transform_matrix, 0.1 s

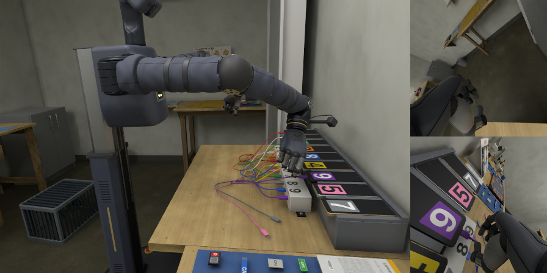R 563 -207 89, -21 3 -98, -14 -99 0, 6, tips 17 32 106, 18 63 108, 7 44 71, -10 40 65, -21 40 58. L 388 414 148, -18 -6 -98, 35 -94 0, 6, tips 18 -32 106, 18 -62 108, 6 -44 74, -10 -40 66, -22 -39 60. Base. Camera 387 -951 432, -11 96 -28, 99 9 -5
right matrix: 0.968 -0.141 -0.210 0.563 -0.138 -0.990 0.027 -0.207 -0.212 0.003 -0.977 0.089; gripper: 0.006; thumb: 0.017 0.032 0.106; index: 0.018 0.063 0.108; middle: 0.007 0.044 0.071; ring: -0.010 0.040 0.065; little: -0.021 0.040 0.058
left matrix: 0.920 0.347 -0.182 0.388 0.341 -0.938 -0.065 0.414 -0.194 -0.002 -0.981 0.148; gripper: 0.006; thumb: 0.018 -0.032 0.106; index: 0.018 -0.062 0.108; middle: 0.006 -0.044 0.074; ring: -0.010 -0.040 0.066; little: -0.022 -0.039 0.060
base: 0.000 0.000 0.000

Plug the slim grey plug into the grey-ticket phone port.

right matrix: 0.960 -0.207 -0.190 0.540 -0.204 -0.978 0.037 -0.225 -0.194 0.003 -0.981 0.095; gripper: 0.007; middle: 0.007 0.044 0.073; ring: -0.010 0.040 0.066; little: -0.021 0.040 0.059
left matrix: 0.920 0.347 -0.182 0.388 0.341 -0.938 -0.065 0.414 -0.193 -0.003 -0.981 0.148; thumb: 0.018 -0.031 0.106; middle: 0.006 -0.043 0.075; little: -0.021 -0.039 0.060
